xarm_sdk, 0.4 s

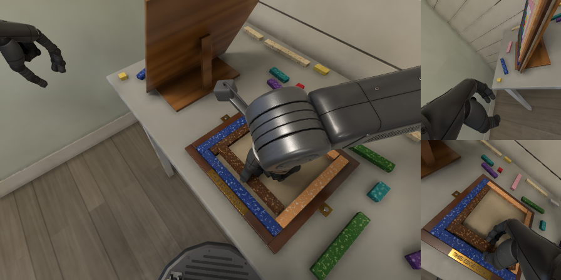R 332 -48 848, -19 31 -93, 68 -64 -35, 18, tips 15 30 124, 23 63 126, 7 63 125, -10 42 56, -22 42 51. L 479 405 954, 1 0 -100, -98 17 -1, 34, tips 15 -22 125, 24 -72 126, 6 -72 126, -10 -40 66, -21 -38 59. Base. Head 6 47. Camera 158 10 1239, 54 7 -84, 10 -99 -2
right.set_servo_cartesian([331.8, -48.2, 847.8, -159.2, -4.9, 44.6])
right.set_gripper_position(162)
right.move_thumb(15.2, 30.0, 124.4)
right.move_index(23.5, 63.4, 125.7)
right.move_middle(6.8, 63.3, 125.3)
right.move_ring(-10.0, 42.4, 56.0)
right.move_little(-21.7, 41.5, 51.2)
left.set_servo_cartesian([479.4, 405.4, 953.8, -179.6, 0.0, -100.1])
left.set_gripper_position(305)
left.move_thumb(15.1, -22.2, 124.6)
left.move_index(23.8, -71.8, 126.0)
left.move_middle(6.0, -71.6, 125.6)
left.move_ring(-9.8, -40.1, 66.1)
left.move_little(-21.3, -38.5, 59.0)
base.move(0.0, 0.0, 0.0)
head.move(6.1, 47.1)

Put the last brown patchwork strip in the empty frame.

right.set_servo_cartesian([329.1, -51.1, 833.8, -159.3, -4.5, 44.5])
right.set_gripper_position(30)
right.move_thumb(15.8, 39.4, 121.3)
right.move_index(22.7, 58.6, 124.3)
right.move_middle(6.5, 57.8, 123.3)
right.move_ring(-10.1, 42.6, 55.6)
right.move_little(-21.0, 40.7, 52.0)
left.set_servo_cartesian([479.3, 405.3, 953.9, -179.6, 0.0, -100.1])
left.move_thumb(15.2, -22.3, 124.6)
left.move_index(23.8, -72.2, 125.9)
left.move_ring(-9.9, -40.1, 65.6)
left.move_little(-20.7, -38.6, 58.5)
base.move(0.1, -0.2, 0.0)
